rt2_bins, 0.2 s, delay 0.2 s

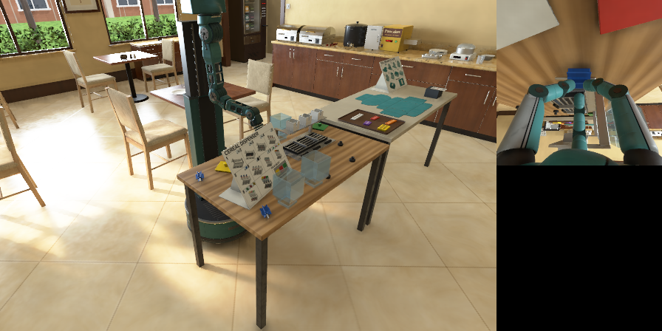R 392 185 806, -2 50 -87, -89 39 25, 16, tips 0 -17 153, 14 8 152, -14 8 152. Base. Camera 1655 -775 1613, -73 46 -51, 54 84 -2

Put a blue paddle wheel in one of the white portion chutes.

0 128 130 125 128 128 128 226 128 128 128 128 128 128 128 128 128 128 128 128
